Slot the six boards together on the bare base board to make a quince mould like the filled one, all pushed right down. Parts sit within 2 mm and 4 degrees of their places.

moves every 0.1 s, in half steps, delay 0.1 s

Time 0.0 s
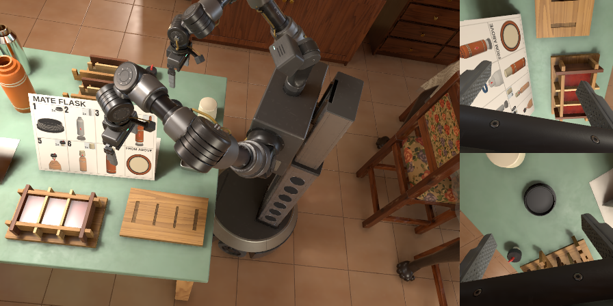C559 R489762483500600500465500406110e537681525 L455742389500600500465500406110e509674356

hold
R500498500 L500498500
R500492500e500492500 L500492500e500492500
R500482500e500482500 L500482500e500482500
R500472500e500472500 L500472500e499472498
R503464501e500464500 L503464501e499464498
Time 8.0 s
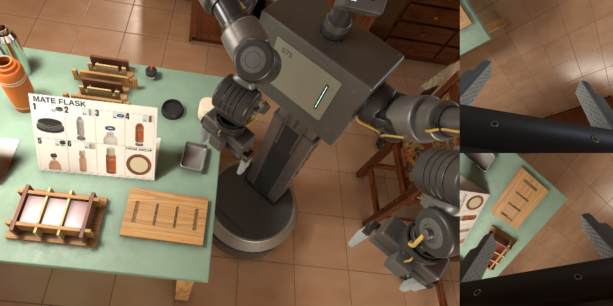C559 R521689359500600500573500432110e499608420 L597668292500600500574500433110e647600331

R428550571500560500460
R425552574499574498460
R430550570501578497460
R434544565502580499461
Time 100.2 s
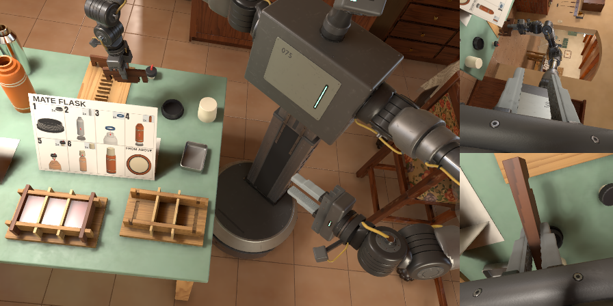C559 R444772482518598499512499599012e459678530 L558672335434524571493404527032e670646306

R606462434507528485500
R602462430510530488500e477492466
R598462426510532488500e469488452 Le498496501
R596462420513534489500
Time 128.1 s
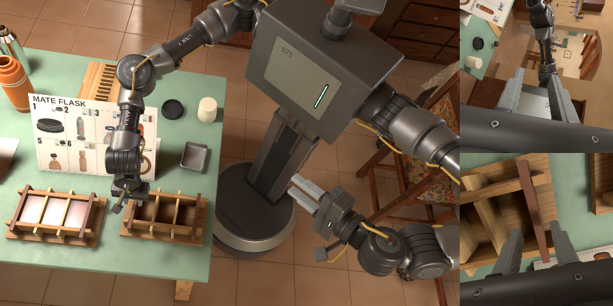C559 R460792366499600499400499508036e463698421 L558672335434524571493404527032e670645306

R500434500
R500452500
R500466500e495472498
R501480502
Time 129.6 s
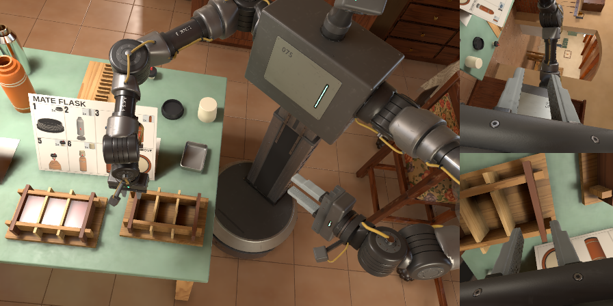C559 R460778366500600499400500508036e459687423 L558672335434524571493404527032e670645306

hold
hold
hold
hold
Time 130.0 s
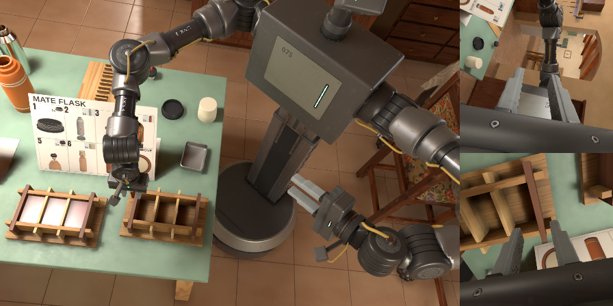C559 R460778366500600499400500508036e459687423 L558672335434524571493404527032e670645306

done
